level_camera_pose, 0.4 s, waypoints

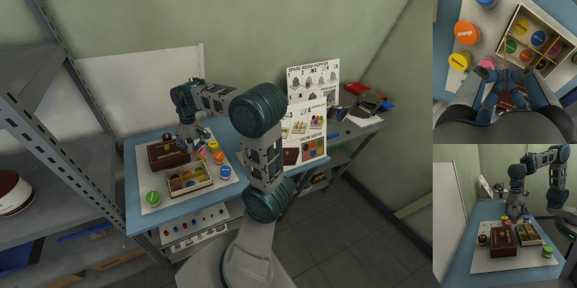R -104 555 516, 0 100 1, -100 0 -10, 5, tips 0 -12 156, 12 0 156, 0 12 157, -12 0 157. Base. Camera 672, 0 71 70, 100 -1 0
R474639379500600501400500490005t500500500i500500500m500500500r500500500 B500500500

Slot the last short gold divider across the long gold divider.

R474642367500600500405500531000t500510494i484500491m500484490r516500491
